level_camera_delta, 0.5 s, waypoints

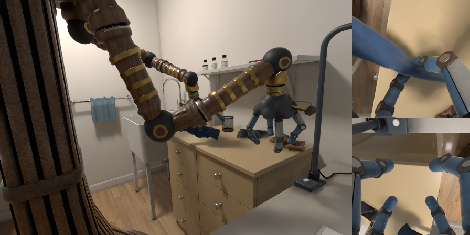R 345 225 630, 12 97 22, -95 5 30, 89, tips 0 -54 179, 54 0 179, 0 54 179, -54 0 179. L 120 254 1009, 14 99 7, -3 -7 100, 12, tips 0 17 177, 140 0 161, 0 -14 176, -140 0 161. Base. Camera 494, -1 18 98, 100 7 0

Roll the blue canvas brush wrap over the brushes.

R500500500t500500500i500500500m500500500r500500500 L498500498498466501488t500497498i500500500m500504498r501500500 B501500500
